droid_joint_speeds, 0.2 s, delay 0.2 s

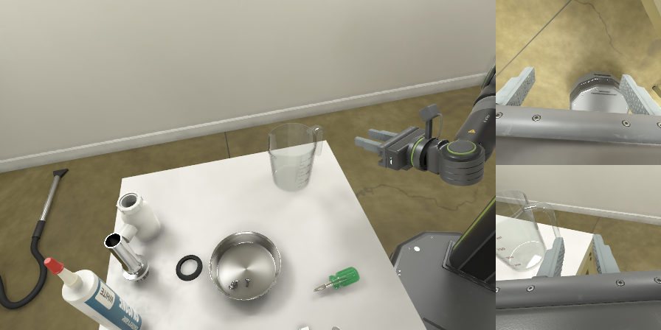R joints -28 -3 118 -70 -101 96, 155 -434 133, -32 -88 -34, -93 35 -4, 36. L joints 44 8 53 10 -96 5, 641 235 108, 0 0 -100, 0 -100 0, 110. Torso joints 840. Camera 734 -317 640, -52 -45 -73, -57 81 -9

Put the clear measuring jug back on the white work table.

[0.00, 0.01, -0.01, 0.01, 0.00, 0.01, 0.67, 0.00, 0.00, 0.00, 0.00, 0.00, 0.00, 0.00, 0.000]
